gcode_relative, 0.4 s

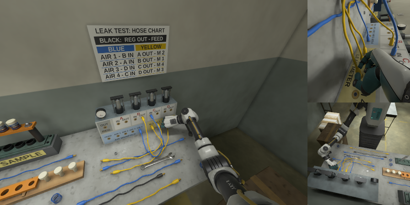R 611 -344 886, 71 4 -70, 0 100 5, 3, tips 18 33 107, 19 59 108, 6 43 69, -10 40 61, -21 39 56. Base. Head -22 33. Camera 84 -39 1498, 76 -31 -56, -38 -93 0

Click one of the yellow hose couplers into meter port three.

G91 G1 X2.8 Y-0.7 Z1.3 A0.0 B0.0 C0.7 S0.0
M100 (middle) 0.0 0.1 -3.4
M100 (ring) 0.2 0.8 -3.0
M100 (little) -0.6 0.1 -2.9
